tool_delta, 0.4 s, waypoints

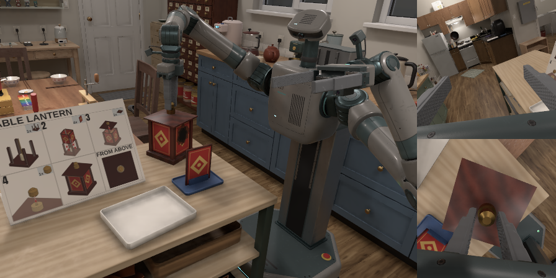R -128 412 1202, 0 100 0, 36 0 93, 37. L 197 178 692, -90 7 -42, -40 19 90, 128. Base. Camera 626, 2 42 91, 100 -4 0

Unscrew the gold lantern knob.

R500501500500500588500 L500500500500500500500 B500500500
